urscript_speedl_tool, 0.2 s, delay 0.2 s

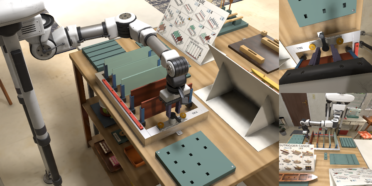R 131 884 912, 0 100 0, -86 0 -50, 34. Base. Camera 992, 0 65 76, 100 0 0

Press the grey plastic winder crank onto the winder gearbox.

speedl(in_tool([-0.086, 0.063, -0.208, 0.00, 0.00, 0.00]), a=5)
rq_move(149)
set_base([0.000, 0.000, 0.00])
